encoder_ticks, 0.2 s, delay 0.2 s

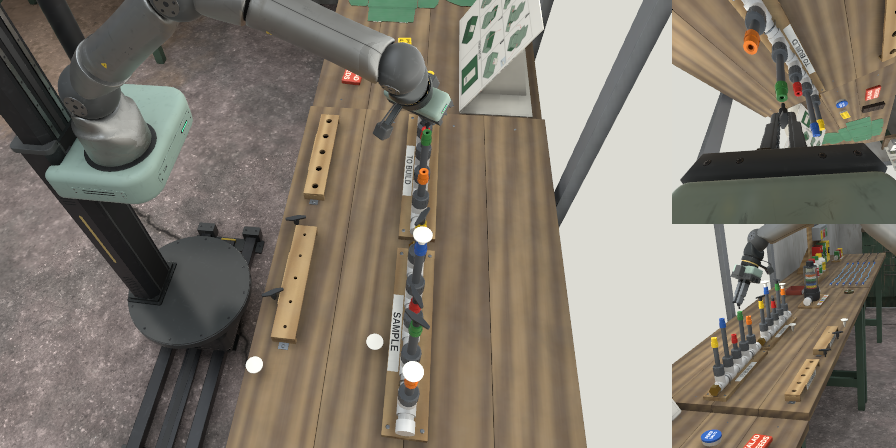R joints 7 43 0 68 34 60 97, 729 23 253, 26 46 -85, -87 49 0, 11. Torso joints 536. Camera 700 -746 959, -13 57 -81, 99 15 -5
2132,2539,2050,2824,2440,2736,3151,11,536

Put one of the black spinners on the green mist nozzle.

2132,2545,2050,2830,2443,2723,3149,0,536
